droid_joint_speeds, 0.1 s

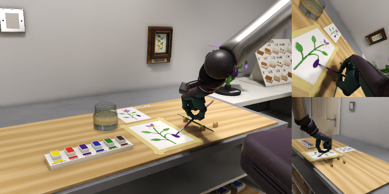R joints 26 47 65 129 64 -56 -88, 448 144 53, 11 -25 -96, 94 33 2, 0, tips 17 37 106, 19 53 109, 7 44 65, -10 42 58, -21 40 53. Torso joints 696. Base. Camera -306 469 359, 94 -20 -28, -19 -98 4

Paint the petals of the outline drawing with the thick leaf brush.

[-0.34, 0.18, -0.12, -0.56, 0.21, -0.01, -0.33, 0.99, 0.000, 0.000, 0.000, 0.000, 0.000, 0.000, 0.000, 0.000, 0.000, 0.000, 0.000, 0.000, 0.000, 0.000, 0.000, 0.000, 0.000, 0.000, 0.00]
